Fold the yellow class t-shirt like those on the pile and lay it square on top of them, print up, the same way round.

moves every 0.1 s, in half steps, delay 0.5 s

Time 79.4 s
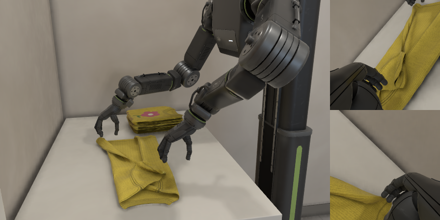C516 R442604530506600501402506483044t513511605i518568605m503568605r490569602l477571592e519555582 L506595455501600500600499493047t513487604i517428606m503428605r489427602l477426592e549515389

hold
hold
R495498493501496496500t500498500i500502500m500502500r500502500l500502500
R491498486502492492500t500497500r500503500l500502499
R486496478502488490500i500503500m500503500r500503500l500502499
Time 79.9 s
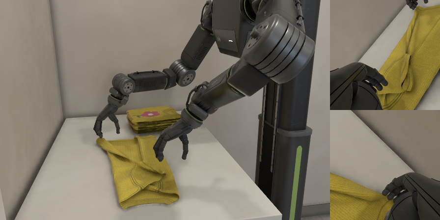C516 R443604530517599503403517484054t513506605i518573605m503573605r490573602l477575592e517554581 L503593453500600500600500491052t513493604i517428606m503428605r489427602l477426592e550513389

R485496474503488488500t500498500r500502500l499503499
R483494474503486488500t500497500i500503500m500503500r500502500l499505498
R486496472503486486500r500502500
R485496474503486486500t500497500i500503500m500503500r500503500l500504498
R485496474503488488500
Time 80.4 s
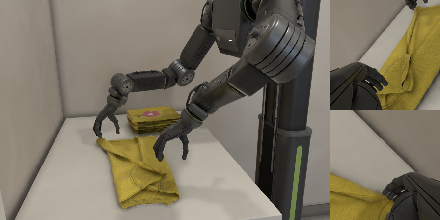C516 R442604529518598503403519482057t513504605i518574605m503574605r489575602l477575592e515554579 L503593453500600500600500491052t512493604i517428606m503428605r489427602l477426592e550513389

R488500481503488488500
R493508486504490491500
R497514493504490491500l499503499
R497518495504490493500
R499520496502490492500e479484483
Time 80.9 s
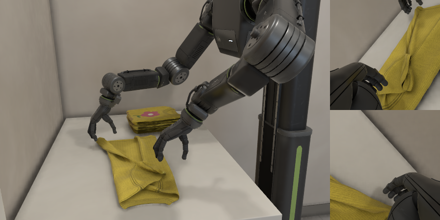C516 R439603524526596507407527474064t513501605i518578605m503578605r489578602l477577591e508551573 L503593453500600500600500491052t512493604i517428606m503428605r489427602l477426592e550513389

R498520498502490490500e477480484
R498520498502490490500e475478484
R500518498504490493500e477480484
R506512501503494495500
R515506506
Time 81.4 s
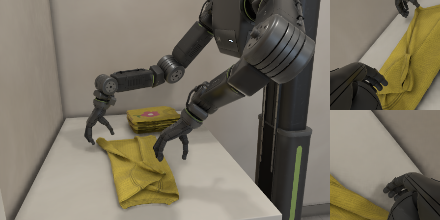C516 R437605521533594512412535468067t512500605i518579605m503579605r489579602l477579590e503547567 L503593453500600500600500491052t512493604i517428606m503428605r489427602l477426592e550513389

R521502509
R526500510
R526500510
R528500513
R526500510
